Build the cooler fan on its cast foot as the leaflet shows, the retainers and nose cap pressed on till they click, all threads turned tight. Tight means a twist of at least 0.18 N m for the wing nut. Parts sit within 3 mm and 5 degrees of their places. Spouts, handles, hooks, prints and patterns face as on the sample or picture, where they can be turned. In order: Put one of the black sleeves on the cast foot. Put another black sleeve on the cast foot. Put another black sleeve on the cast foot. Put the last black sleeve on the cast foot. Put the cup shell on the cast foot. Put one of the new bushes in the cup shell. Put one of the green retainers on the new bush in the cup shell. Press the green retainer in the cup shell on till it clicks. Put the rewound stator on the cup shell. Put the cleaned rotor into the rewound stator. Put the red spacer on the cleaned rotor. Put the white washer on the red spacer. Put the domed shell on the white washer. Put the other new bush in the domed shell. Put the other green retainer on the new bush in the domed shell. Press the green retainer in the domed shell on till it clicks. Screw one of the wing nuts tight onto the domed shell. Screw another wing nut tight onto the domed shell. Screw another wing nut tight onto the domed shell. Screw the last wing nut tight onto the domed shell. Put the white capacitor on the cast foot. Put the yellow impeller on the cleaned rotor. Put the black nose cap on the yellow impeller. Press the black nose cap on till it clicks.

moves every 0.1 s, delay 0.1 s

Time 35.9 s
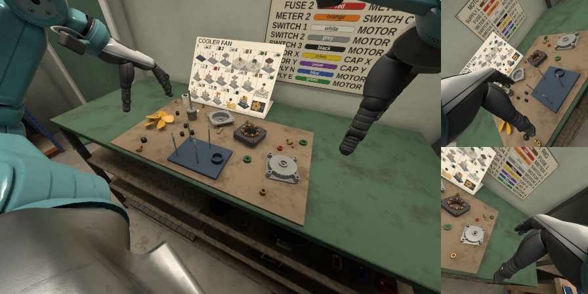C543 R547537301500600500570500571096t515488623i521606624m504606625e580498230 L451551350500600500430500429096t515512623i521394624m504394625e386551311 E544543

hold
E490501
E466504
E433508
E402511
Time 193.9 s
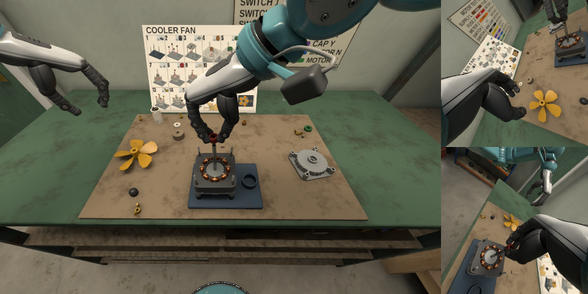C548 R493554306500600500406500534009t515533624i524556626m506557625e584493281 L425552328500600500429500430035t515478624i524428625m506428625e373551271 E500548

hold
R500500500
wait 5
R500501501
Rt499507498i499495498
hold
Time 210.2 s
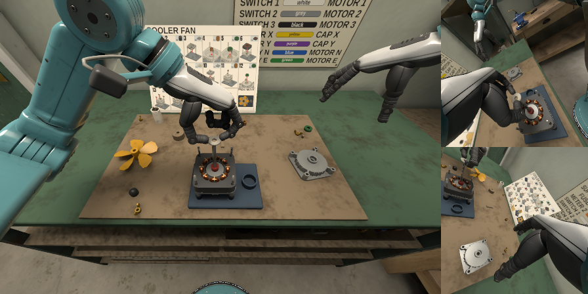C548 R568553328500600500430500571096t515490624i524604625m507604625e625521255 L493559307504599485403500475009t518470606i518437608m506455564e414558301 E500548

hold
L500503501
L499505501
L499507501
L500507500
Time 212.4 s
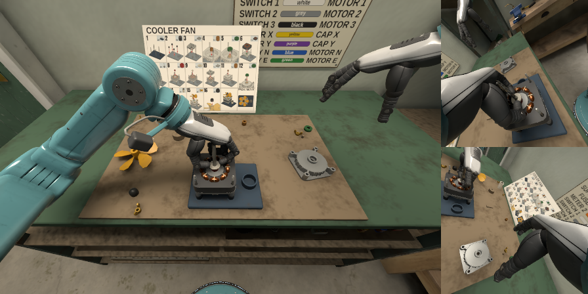C548 R568553328500600500430500571096t515490624i524604625m507604625e625521255 L493579307504599485403500475010t518471607i518437608m506455564e410571295 E500548

Lt500503500i500498500
Lt499504500i499495500m500501504
Li499495500m500501507
Lm500501507
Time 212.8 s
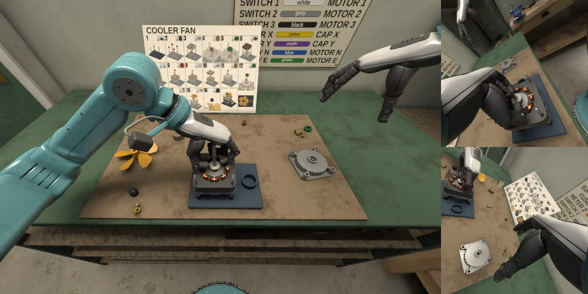C548 R568553328500600500430500571096t515490624i524604625m507604625e625521255 L493579307504599485403500475015t518475607i518433608m506456566e410571295 E500548

Lm500500506
hold
hold
R500503499500497500500 L500492500m500500501
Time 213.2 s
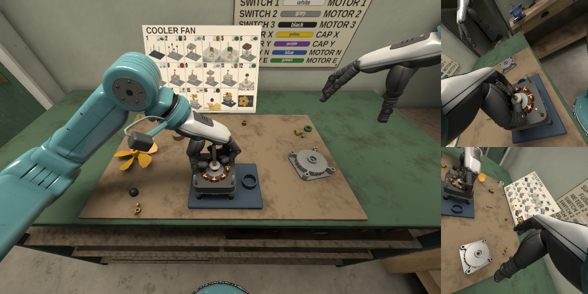C548 R568553328500600500430500571096t515490624i524604625m507604625e625521255 L493579307504599485403500475017t517476607i517431608m506457573e410571295 E500548

R499507499500494500500 L500481500
R498512498500490501500 L500468500
R497517497500486501500 L500458500t500497500i500502500
R497520496500483500500 L499451500t500495499i500504499
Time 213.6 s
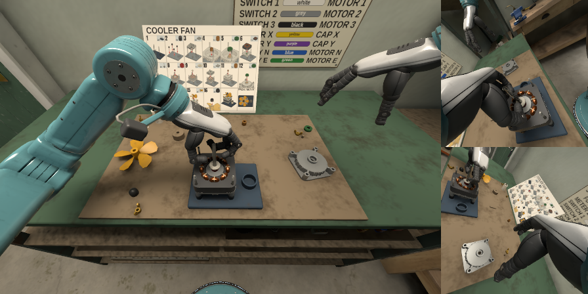C548 R567556327500600500422500563096t515490624i524604625m507604625e625523255 L493569307504599485403501475017t517476607i517431608m506457574e412564298 E500548

R497521496500482500500 L493451502500499501500t500498500i500502500
R497521496500482501500 L476466507501495501500t500496498i500504498m500500499
R497521496500482501500 L459485513502490502500t501491496i502509496m500500497
R496521496500481500500 L448497516503488502500t500501500i500501500m500500501
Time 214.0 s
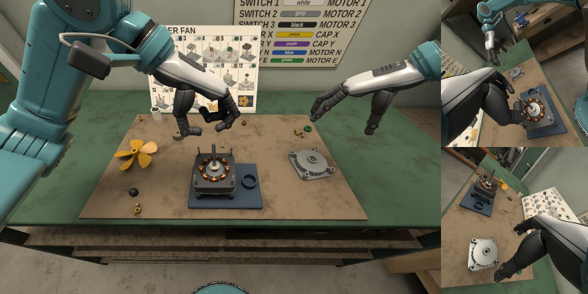C548 R566565326499600500409499541096t515490624i524604625m507604625e625527258 L487553309504599486405500470010t517471606i518435606m506457573e408554299 E500548

R496521496500481500500e496501509 L447500516503489502500i499496502
R497522496500482500500 L448500516503489502500
R497521497500482500500 L448500516503488502500
R496521497500481500500 L448500516503488502500
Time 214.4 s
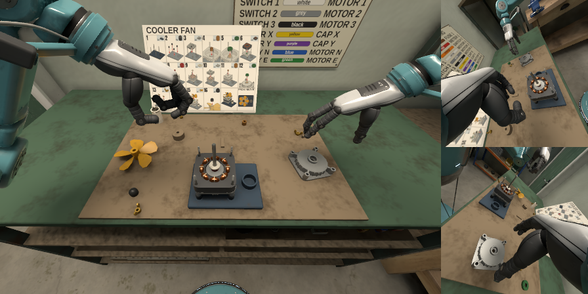C548 R565574324499600500401499516096t515490624i524604625m507604625e623528262 L465552316504600491411499454012t517472606i517434607m506457575e392555290 E500548

R496521496500481501500 L447500516503489502500
R497520496500483500500 L448500516503489502500
R498518497500485500500 L449500516503488502500
R498513498500489500500 L452500515503489503500
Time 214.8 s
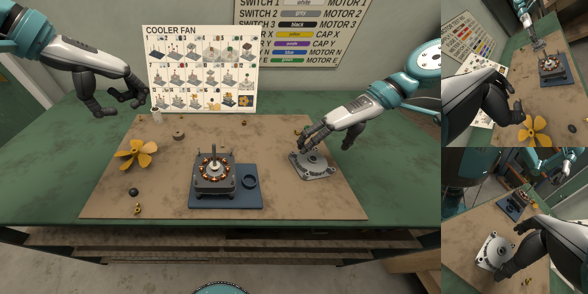C548 R563582322498600500401498490096t515490624i524604625m507604625e621530267 L443552323503600496420500440013t517473606i517433607m506457575e381555280 E500548

R499508499500493500500 L457500513503490502500
R500504499 L468500510502493502500
R500501499500499500500 L479500506501495501500
L490500503
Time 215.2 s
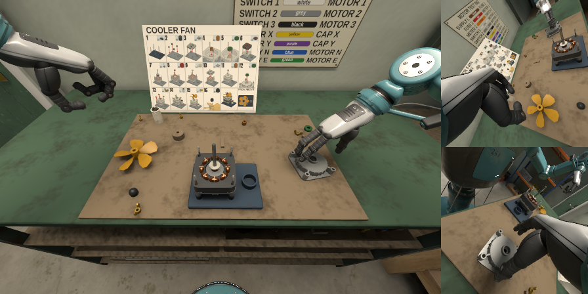C548 R563585322498600500402498481096t515490624i524604625m507604625e621531269 L427552328500600499428500431013t517473606i517433607m506457575e375554274 E500548

R500500500 L497500501
hold
hold
hold
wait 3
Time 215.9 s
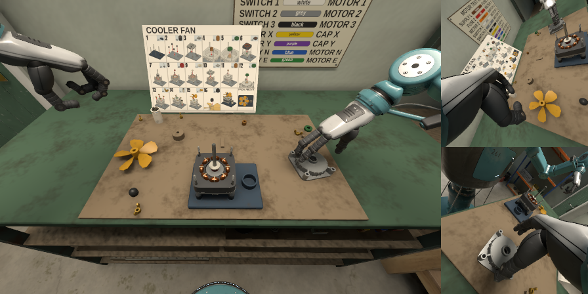C548 R563585322498600500402498481096t515490624i524604625m507604625e620531269 L426552328500600500429500430013t517473606i517433607m506457575e375554273 E500548

R499503501
R498506502500499500500
R497507502
R497507502
R499508501
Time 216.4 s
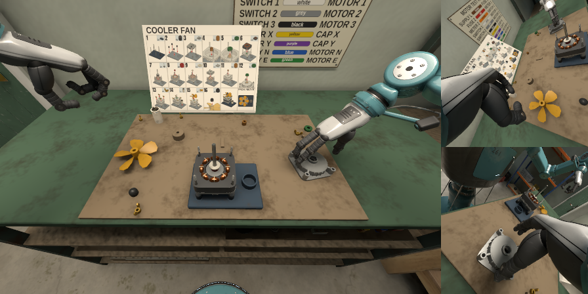C548 R562587322498600499402498480096t515490624i524604625m507604625e620532270 L426552328500600500429500430013t517473606i517433607m506457575e375554273 E500548

R500510501
R500512500e499501502
R500512500 Le498497498
R500511500
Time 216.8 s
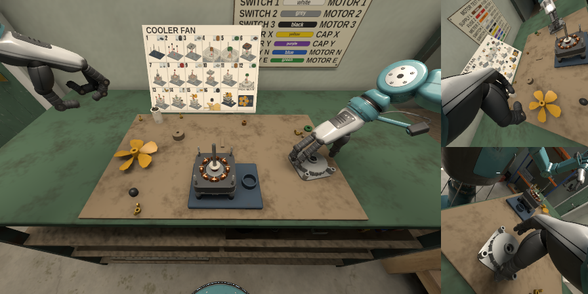C548 R562592323498600499402498480096t515490624i524604625m507604625e619532271 L426552328500600500429500430013t517473606i517433607m506457575e375553273 E500548

R500510500
R500507500
hold
hold
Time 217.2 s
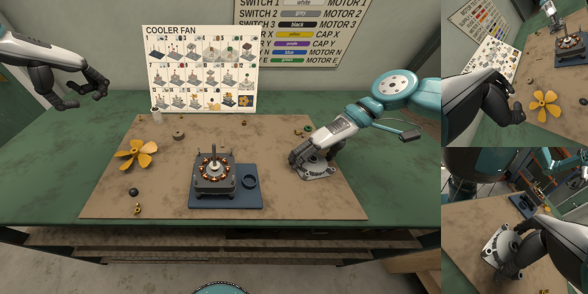C548 R562595323498600499402498480096t515490624i524604625m507604625e619533271 L426552328500600500429500430013t517473606i517433607m506457575e375553273 E500548

Rt500505501i500495501m500498500
Rt500507501i500493501m500495500
Ri500494500
Rt500504500i500496500m500495500
Rt500503500i500496500m500495500
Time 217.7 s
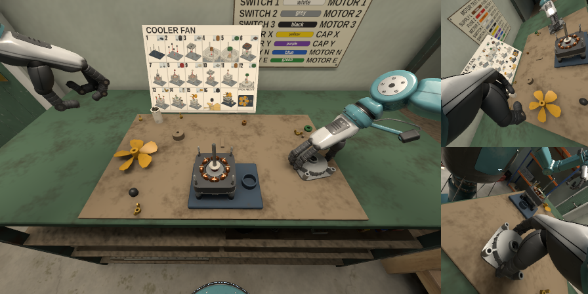C548 R562595323498600500402498480087t515497625i524597626m507599625e619533271 L426552328500600500429500430013t517473606i517433607m506457575e375553273 E500548

Rt500504500i500496500m500495500
Rt500499500i500496500m500495500
Ri500501500m500495500
Rm500495500
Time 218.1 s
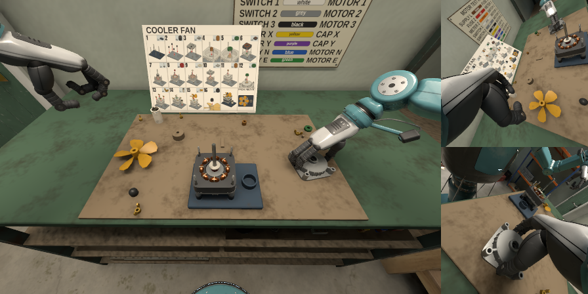C548 R562595323498600500402498480082t515497624i524593625m507594625e619533271 L426552328500600500429500430013t517473606i517433607m506457575e375553273 E500548

Rt500506501i500498500m500499500
Rt501518501i499491500m500495499
Rt501528500i499487500m500490499
Rt501528500i499487501m500487499
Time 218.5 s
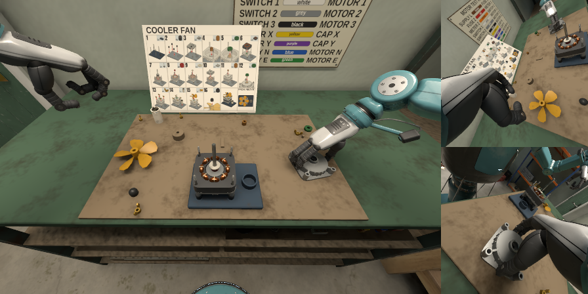C548 R562595323498600500402498480078t515499625i524592625m507593625e619533271 L426552328500600500429500430013t517473606i517433607m506457575e375553273 E500548

Rt501527499i499485500m500485499
hold
hold
R500491500t501528499
R500482500
